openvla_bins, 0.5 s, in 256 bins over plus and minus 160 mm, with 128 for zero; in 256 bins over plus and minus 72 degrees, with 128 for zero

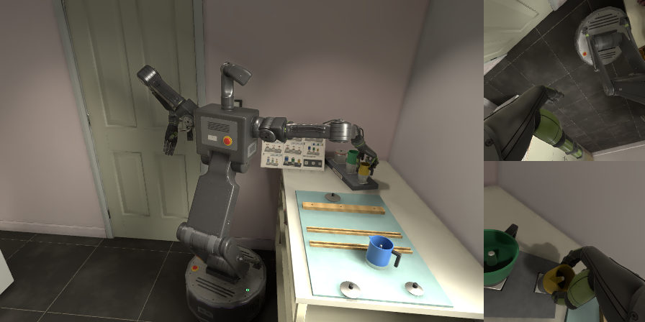R 670 28 1534, -2 90 43, 99 8 -12, 48, tips 15 14 124, 24 78 125, 6 78 125, -10 43 56, -22 42 51. L -416 -86 1646, -6 67 -74, 15 -73 -67, 96, tips 15 12 123, 21 -106 124, 4 -106 125, -13 -107 122, -28 -104 102. Base. Camera 785, 2 -91 -42

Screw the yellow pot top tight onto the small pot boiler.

128 128 128 128 128 128 193 129 119 128 127 140 128 128 138 128 128 125 133 129 127 132 128 128 128 128 128 128 255 128 128 128 128 128 128 128 128 128 128 128 128 128 128 128 128 128 128
